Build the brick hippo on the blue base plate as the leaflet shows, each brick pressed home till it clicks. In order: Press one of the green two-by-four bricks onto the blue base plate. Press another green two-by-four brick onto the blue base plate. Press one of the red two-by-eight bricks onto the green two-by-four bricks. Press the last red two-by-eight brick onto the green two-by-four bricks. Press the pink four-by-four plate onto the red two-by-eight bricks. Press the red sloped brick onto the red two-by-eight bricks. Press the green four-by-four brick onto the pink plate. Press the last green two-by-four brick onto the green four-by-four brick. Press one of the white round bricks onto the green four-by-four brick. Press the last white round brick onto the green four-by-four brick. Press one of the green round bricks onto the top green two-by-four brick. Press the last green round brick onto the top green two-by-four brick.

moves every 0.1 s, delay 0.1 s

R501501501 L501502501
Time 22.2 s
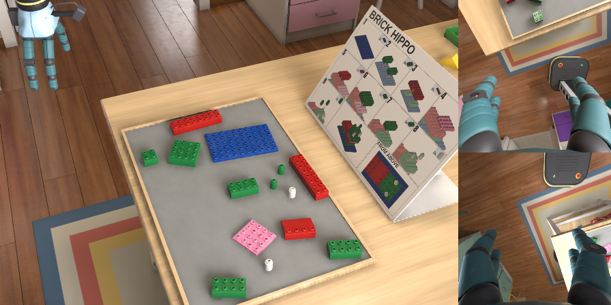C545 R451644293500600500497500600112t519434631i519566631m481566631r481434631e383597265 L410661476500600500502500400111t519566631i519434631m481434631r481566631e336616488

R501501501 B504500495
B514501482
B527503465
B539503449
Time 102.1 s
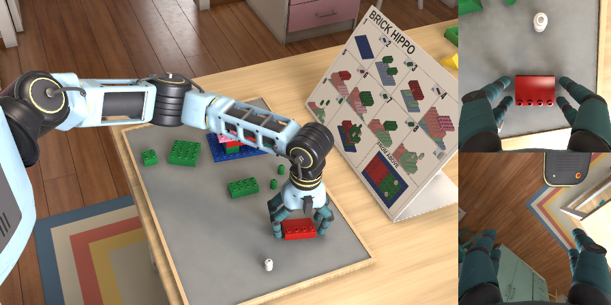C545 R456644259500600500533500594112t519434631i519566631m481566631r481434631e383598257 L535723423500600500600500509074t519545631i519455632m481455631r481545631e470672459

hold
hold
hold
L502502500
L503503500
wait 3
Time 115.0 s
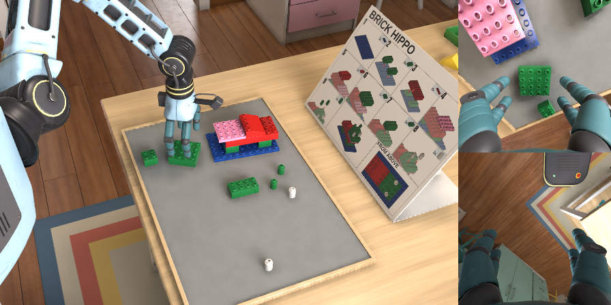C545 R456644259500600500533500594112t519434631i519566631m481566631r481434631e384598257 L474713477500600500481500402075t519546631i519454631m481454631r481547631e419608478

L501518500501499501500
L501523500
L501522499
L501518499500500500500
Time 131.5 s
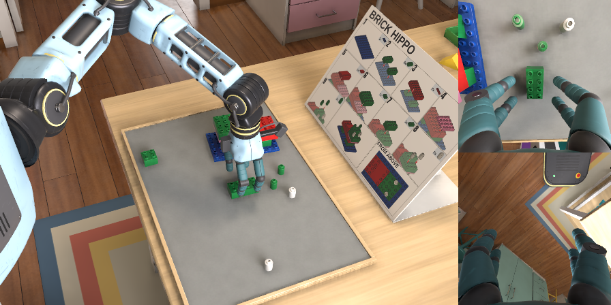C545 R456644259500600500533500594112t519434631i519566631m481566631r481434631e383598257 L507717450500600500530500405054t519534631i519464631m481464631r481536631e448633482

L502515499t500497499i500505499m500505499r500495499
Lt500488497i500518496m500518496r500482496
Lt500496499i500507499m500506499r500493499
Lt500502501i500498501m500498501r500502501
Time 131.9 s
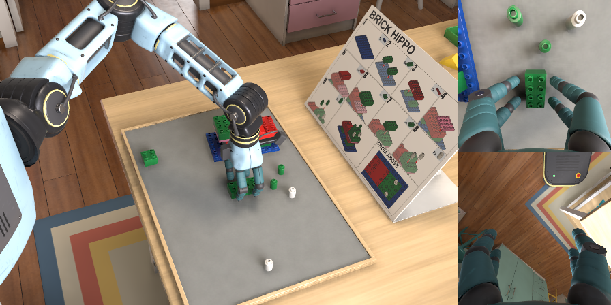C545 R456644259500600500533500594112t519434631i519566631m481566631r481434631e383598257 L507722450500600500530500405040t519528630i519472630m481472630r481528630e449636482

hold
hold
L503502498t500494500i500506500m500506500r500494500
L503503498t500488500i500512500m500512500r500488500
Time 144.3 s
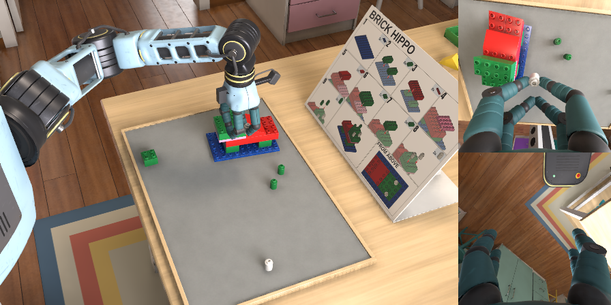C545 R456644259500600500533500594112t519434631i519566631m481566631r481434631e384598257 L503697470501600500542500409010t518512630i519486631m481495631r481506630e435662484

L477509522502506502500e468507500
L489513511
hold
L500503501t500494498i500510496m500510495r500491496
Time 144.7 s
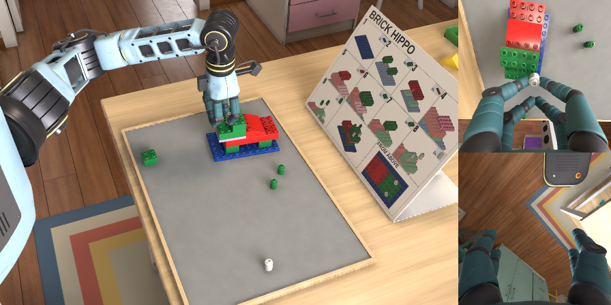C545 R456644259500600500533500594112t519434631i519566631m481566631r481434631e384598257 L494698478500600502536502407010t518512630i519486631m481495631r481506630e424665485

L501502500500500501500t500497499i500506498m500506497r500495498
hold
hold
L501503500
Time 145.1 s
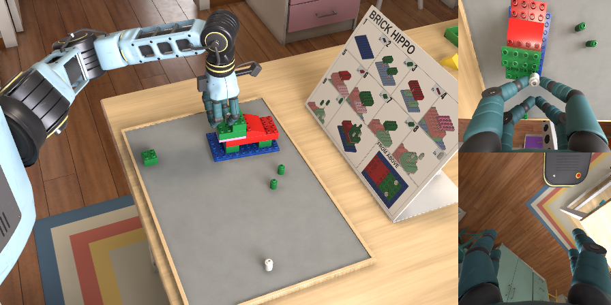C545 R456644259500600500533500594112t519434631i519566631m481566631r481434631e384598257 L494699478499600502536502407011t518513631i519486631m481495631r481507631e425665485

L501506501
L501510501
L502512501
L502513500
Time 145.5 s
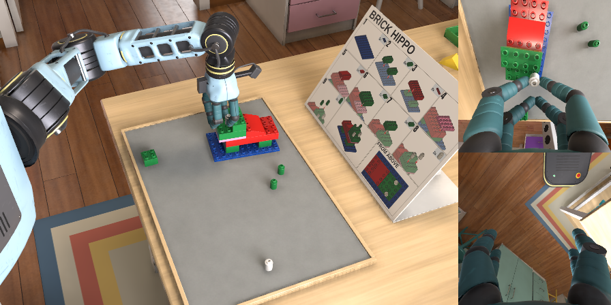C545 R456644259500600500533500594112t519434631i519566631m481566631r481434631e384598257 L494701479499600502536502407011t518513631i519486631m481495631r481507631e424665485

L502512500
L502509500
L502507499
L502505499
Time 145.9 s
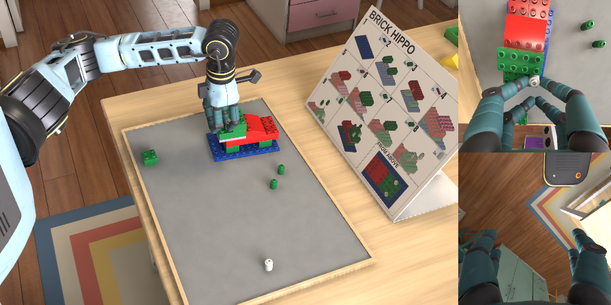C545 R456644259500600500533500594112t519434631i519566631m481566631r481434631e384598257 L494704479499600502536502407011t518513631i519486631m481495631r481507631e424665485

hold
hold
hold
L501503499
L501506499
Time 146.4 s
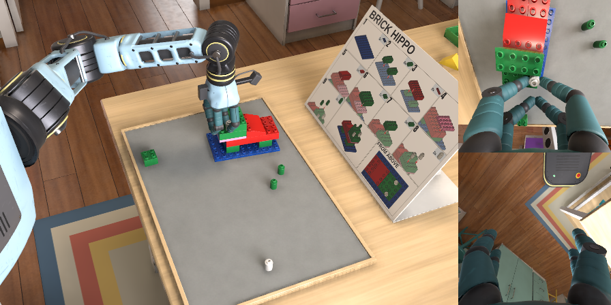C545 R456644259500600500533500594112t519434631i519566631m481566631r481434631e384598257 L494705479499600502536502407011t518513631i519486631m481495631r481507631e423666485

L501507499
hold
L502505500t500495499i500508498m500508497r500493497
Lt500494498i500510497m500510496r500491496
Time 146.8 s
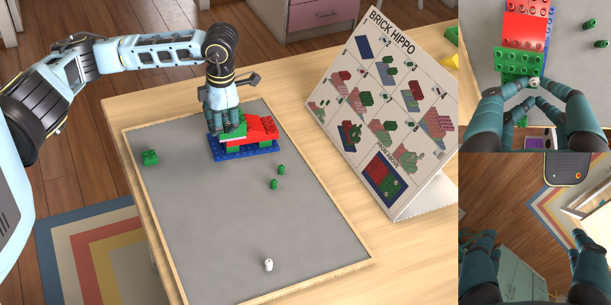C545 R456644259500600500533500594112t519434631i519566631m481566631r481434631e384598257 L494706479499600502536502407011t518513630i519486631m481495631r481507631e423666484

L502502500t500493498i500511496m500511495r500490495
L502501500t500492497i500512495m500512494r500488494
Lt500491497i500514495m500514493r500487494
L502501499i500514494r500486493
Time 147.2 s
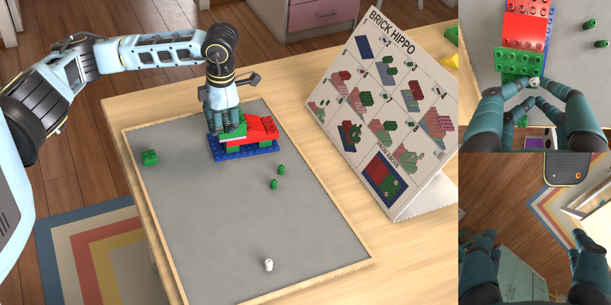C545 R456644259500600500533500594112t519434631i519566631m481566631r481434631e384598257 L494706479499600502536502407010t518513631i519486631m481496631r481507631e423666484

Lt500492497i500512496m500512494r500489495
Lt500496498i500508497m500508496r500493497
Lt500497499i500506498m500506497r500494498
Li500505498m500505498r500496498
L501500499t500499499i500502499m500502499r500498499
Lt500501500i500499500m500499500r500501500
Lt500503500i500497500m500497500r500503500
L502499499t500505500i500495500m500495500r500505500
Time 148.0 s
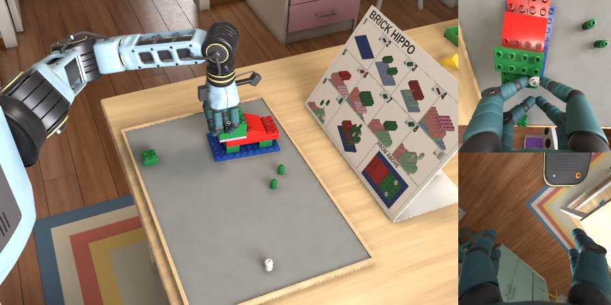C545 R456644259500600500533500594112t519434631i519566631m481566631r481434631e384598257 L494705479499600502536502407014t518514631i519484631m481494631r481509631e423666484

Lt500507500i500493500m500487500r500509500
L503499500t500503500i500498500r500508500
Lr500506500
hold
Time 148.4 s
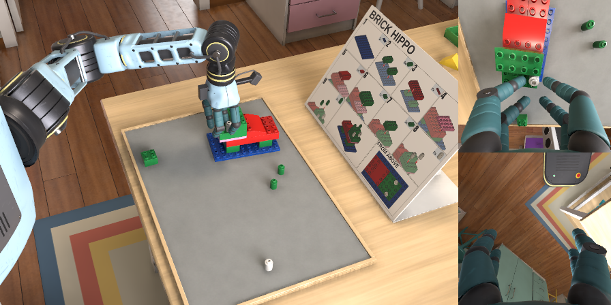C545 R456644259500600500533500594112t519434631i519566631m481566631r481434631e384598257 L495705479499600502536502407024t518520631i519479631m481483631r481517631e424666485

Lr500502500
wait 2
Lt500496501i500505500m500505500r500495500
hold
Lt500495500i500505500m500505500r500495500
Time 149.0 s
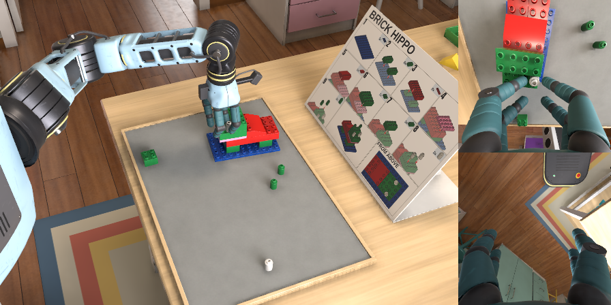C545 R456644259500600500533500594112t519434631i519566631m481566631r481434631e384598257 L495705479499600502536502407016t518516631i519483631m481484631r481516631e424665485

Lt500494500i500505500m500506500r500495500
Lt500494500i500501500m500505500r500495500
Lt500499500m500505500r500495500
Lm500506500r500495500
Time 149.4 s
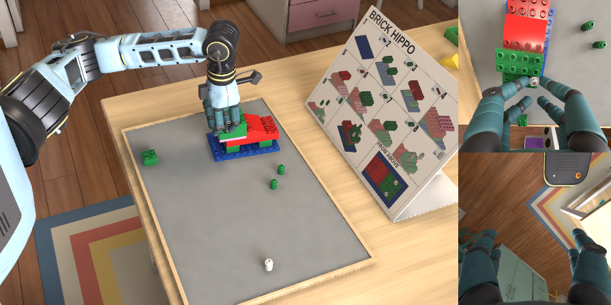C545 R456644259500600500533500594112t519434631i519566631m481566631r481434631e384598257 L495705479499600502536502407012t518513632i519484632m481489631r481511631e424665485

Li500501499m500506500r500495500
Lr500495500
Lt500489496i500514494m500511494r500489494
Lt501481491i500527487m500523485r500477485
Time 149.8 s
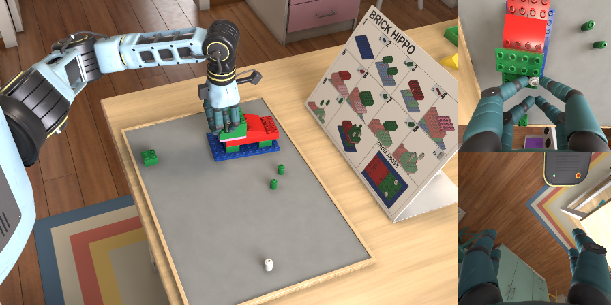C545 R456644259500600500533500594112t519434631i519566631m481566631r481434631e384598257 L495705479499600502536502407013t518514632i519484631m481493632r481507632e424665485

Lt501476487i500535480m500531477r500470478
L501502499m500529479
L501504499t500478488i500534480
L501506499
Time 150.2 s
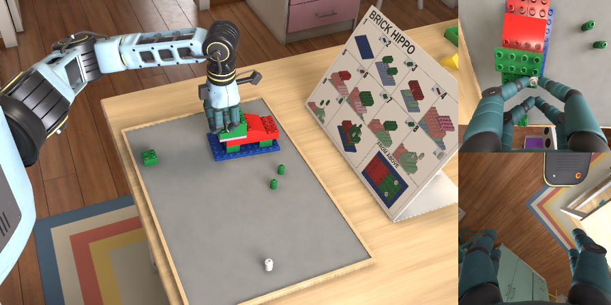C545 R456644259500600500533500594112t519434631i519566631m481566631r481434631e384598257 L495705479499600502536502407008t519511630i519486631m481495630r481505630e424665485

L501507499
L502507499
hold
L501505500
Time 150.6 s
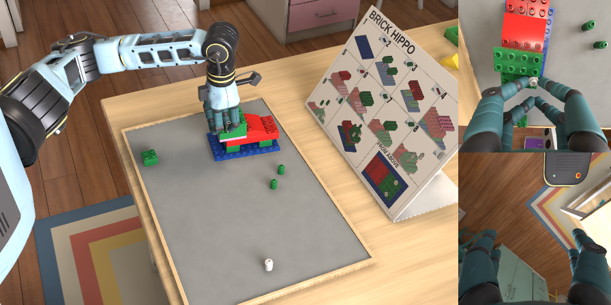C545 R456644259500600500533500594112t519434631i519566631m481566631r481434631e384598257 L495705479500600502536502407008t519510630i519486631m481495630r481505630e423666484

L501502500
L501501499
hold
hold
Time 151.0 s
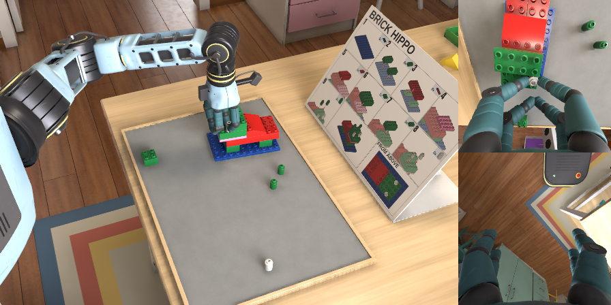C545 R456644259500600500533500594112t519434631i519566631m481566631r481434631e384598257 L495705479499600502536502407008t519511630i519486631m481495630r481505630e423666484

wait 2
Lt500489495i500519492m500516491r500484491
L502501500t501500500i500501500m500499500r500500499
L502500500t500502500i500498500m500498500r500502500
L502497498t500504500i500496500m500496500r500504500
